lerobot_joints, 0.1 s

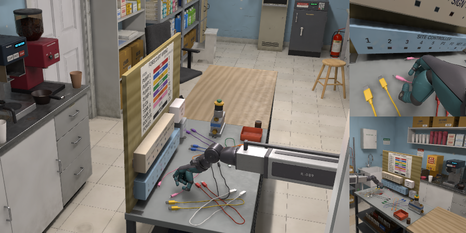R joints 10 86 94 3 -47 33, 746 -83 39, 18 35 -92, 81 -59 -7, 10, tips 17 27 104, 17 68 105, 6 36 87, -9 31 78, -18 32 70. Torso joints 628. Base. Camera 385 1384 1028, 24 -89 -40, -96 -27 2
{"j1.pos": 9.9, "j2.pos": 85.7, "j3.pos": 93.5, "j4.pos": 2.6, "j5.pos": -46.7, "j6.pos": 33.5, "grip.pos": 11, "thumb_x.pos": 17.3, "thumb_y.pos": 26.9, "thumb_z.pos": 103.9, "index_x.pos": 17.5, "index_y.pos": 67.9, "index_z.pos": 105.1, "middle_x.pos": 6.4, "middle_y.pos": 36.2, "middle_z.pos": 87.1, "ring_x.pos": -8.6, "ring_y.pos": 31.3, "ring_z.pos": 78.2, "little_x.pos": -18.1, "little_y.pos": 32.1, "little_z.pos": 70.3, "t1.pos": 628.0, "forward.pos": 0.0, "left.pos": 0.0, "turn_left.pos": 0.0}

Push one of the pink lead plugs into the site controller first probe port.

{"j1.pos": 9.6, "j2.pos": 84.4, "j3.pos": 99.6, "j4.pos": 1.9, "j5.pos": -45.3, "j6.pos": 34.6, "grip.pos": 11, "thumb_x.pos": 18.0, "thumb_y.pos": 26.8, "thumb_z.pos": 104.1, "index_x.pos": 17.6, "index_y.pos": 68.8, "index_z.pos": 105.4, "middle_x.pos": 6.4, "middle_y.pos": 35.9, "middle_z.pos": 87.3, "ring_x.pos": -8.7, "ring_y.pos": 30.5, "ring_z.pos": 77.9, "little_x.pos": -18.3, "little_y.pos": 32.8, "little_z.pos": 71.1, "t1.pos": 628.1, "forward.pos": 0.1, "left.pos": 0.2, "turn_left.pos": 0.0}
